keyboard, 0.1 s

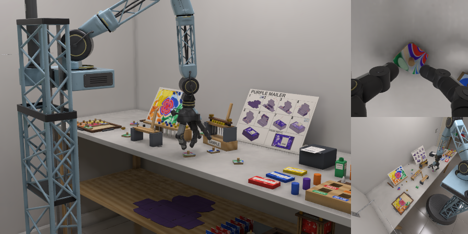R 59 524 2038, -1 100 1, 67 0 75, 31, tips 0 -29 176, 30 121 160, 0 26 178, -30 125 157. Camera 583, 0 19 98, 100 0 0

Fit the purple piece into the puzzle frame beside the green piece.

> f1
